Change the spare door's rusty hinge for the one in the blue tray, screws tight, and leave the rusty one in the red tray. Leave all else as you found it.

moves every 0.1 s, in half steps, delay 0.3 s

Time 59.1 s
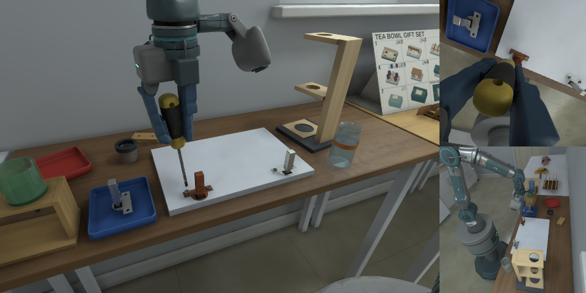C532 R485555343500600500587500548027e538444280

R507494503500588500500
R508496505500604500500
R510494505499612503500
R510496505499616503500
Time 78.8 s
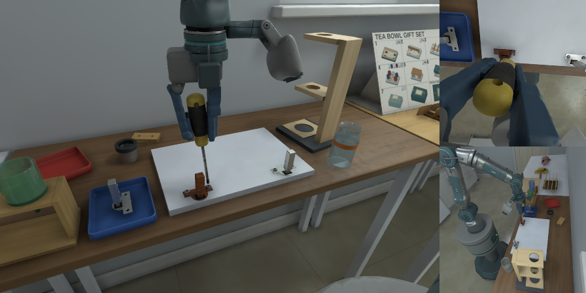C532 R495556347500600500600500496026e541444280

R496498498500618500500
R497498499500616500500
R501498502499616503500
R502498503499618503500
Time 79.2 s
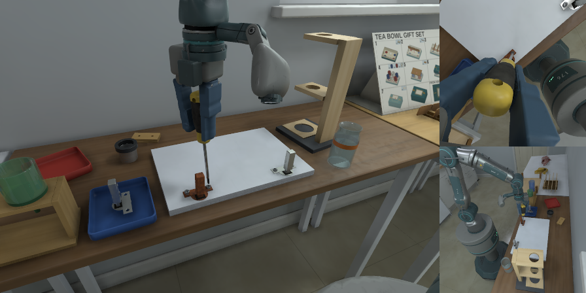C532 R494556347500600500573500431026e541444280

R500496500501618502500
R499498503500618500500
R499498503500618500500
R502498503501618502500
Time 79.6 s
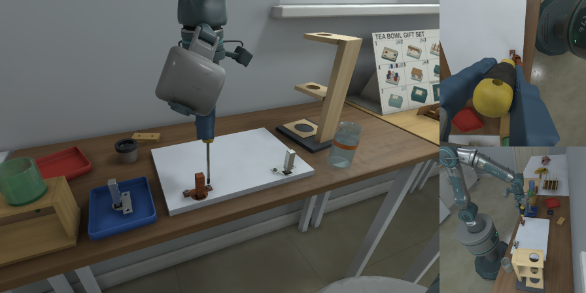C532 R494556348500600499489499401026e541444281

R504496502501618502500
R506496501501618502500
R504498502500618500500
R504498500500618500500
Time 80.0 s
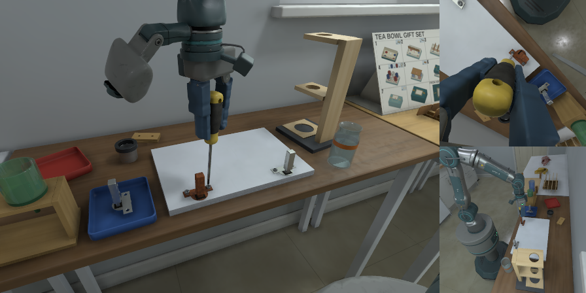C532 R494557349500600500420500440026e540444281

R504498500500616500500
R503498498502616499500
R503498498502618499500
R504498495502618499500
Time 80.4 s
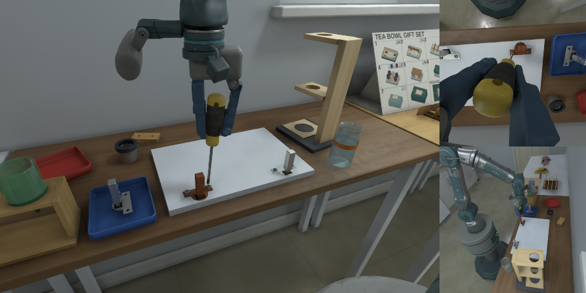C532 R495557349500600499402500518026e541444281

R505496497500618500500
R505498497500610500500
R503500498500572500500
R502504496500530500500
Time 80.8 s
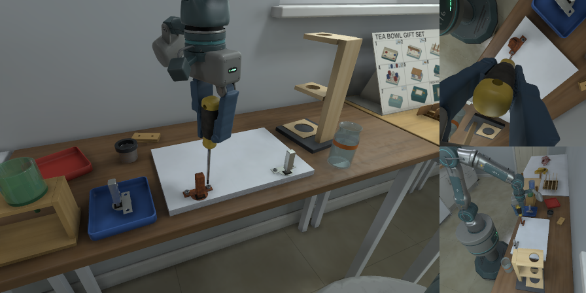C532 R495557349500600500446500584026e541444281

R501510497
R502514499
R500510500500490500500
R500506500500472500500
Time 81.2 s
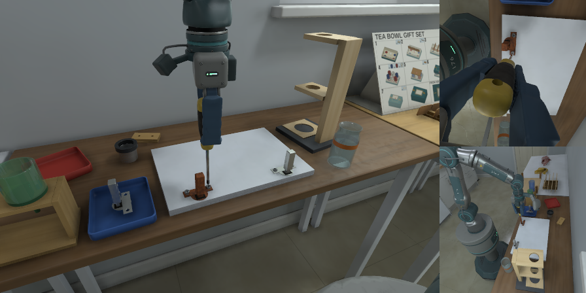C532 R496557349500600500486500599026e541444281

R498506501500434500500
R498504501500398500500
R496504500500378500500
R499504498501372502500
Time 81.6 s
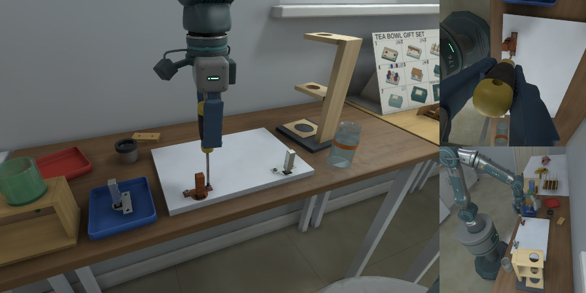C532 R496559349500600500478500598026e540444282

R498504497501372502500
R498504497501372502500
R498504497500372500500
R495504496499372498500
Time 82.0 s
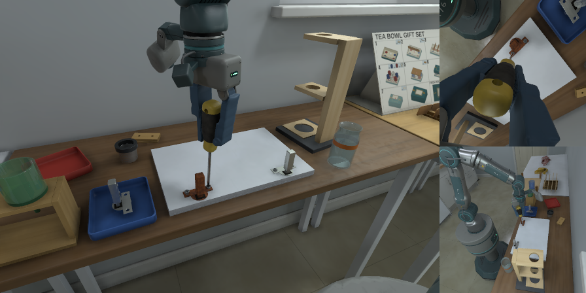C532 R495559349501600500417501555026e540444283

R497504495499372498500
R498504494500372500500
R501504494498372501500
R502504496498374501500
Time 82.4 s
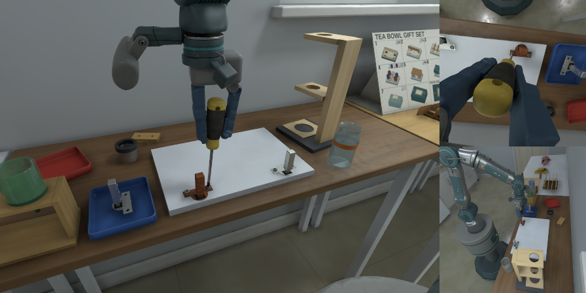C532 R494559349501600500408501461026e539444282

R501504494499374498500
R503504493500372500500
R504504495500372500500
R504504495500372500500
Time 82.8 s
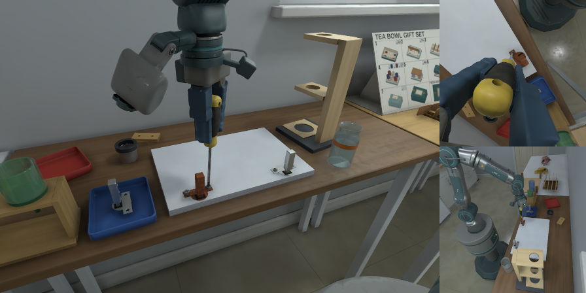C532 R494559348500600500461500408026e540444282

R503504498499372498500
R504504495502372499500
R506504498500372500500
R506502498500372500500
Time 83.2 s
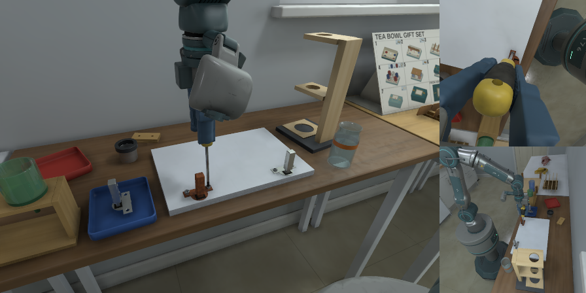C532 R494559347500600500556500417026e540444281

R507502500500372500500
R503502498502382499500
R503504498503422501500
R501504497502466499500
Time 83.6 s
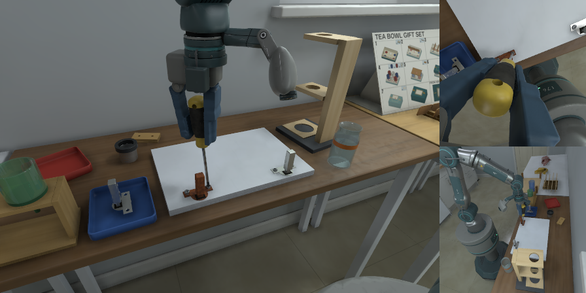C532 R495558347500600499600500491026e540444281

hold
hold
hold
R502492499
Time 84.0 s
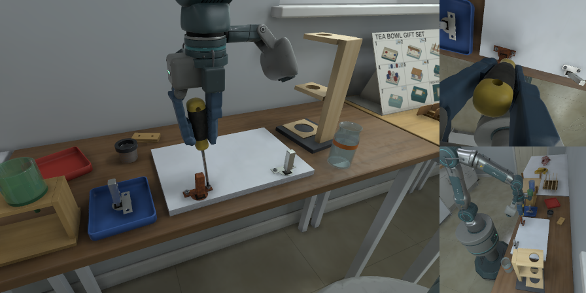C532 R495558347501600500593499535026e540444281

R504482500499508503500
R502480499499546503500
R499488498500588500500
R498496497500612500500
R495498496500616500500
